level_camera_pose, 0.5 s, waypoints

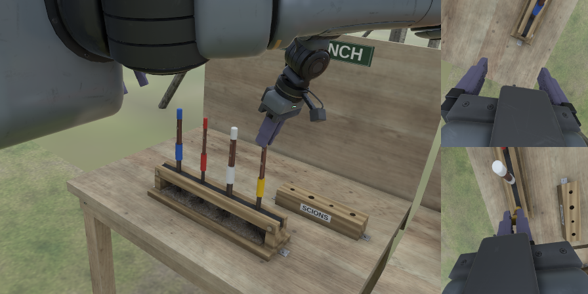R 122 350 785, -28 94 18, 67 5 74, 11. L -234 329 1062, 39 91 -17, -40 0 -92, 94. Base. Camera 627, 3 43 90, 100 -6 0
R531588446472594518567505574011 L441582516539591483460500408094 B500500500

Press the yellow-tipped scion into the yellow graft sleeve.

R531590445471593524567502574000
